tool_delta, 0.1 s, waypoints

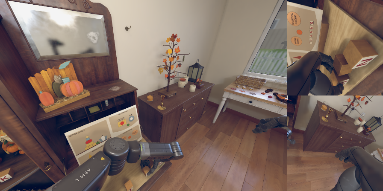R 415 277 187, 0 100 0, -7 0 100, 96, tips 15 -12 123, 21 106 124, 4 106 125, -13 107 122, -28 104 102. L 13 651 289, -44 76 -48, 66 -10 -75, 30, tips 15 -25 124, 24 -71 125, 6 -70 125, -10 -40 62, -21 -40 56. Base. Camera 690, 0 47 88, 100 0 0

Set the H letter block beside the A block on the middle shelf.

R500500500500500500500 L492502490500501500485t501488497i499506499m500507498r500500497l500500498 B500500499
